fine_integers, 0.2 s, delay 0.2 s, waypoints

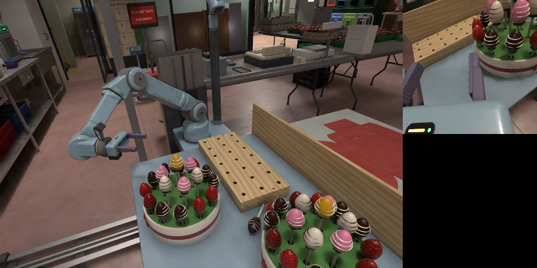R 480 -344 161, 50 87 -1, 87 -50 0, 72. Base. Camera 1153 -314 556, -83 26 -50, 34 94 -7
47957,-34405,16069,-15885,-9185,-15769,7197,0,0,0

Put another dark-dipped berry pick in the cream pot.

done
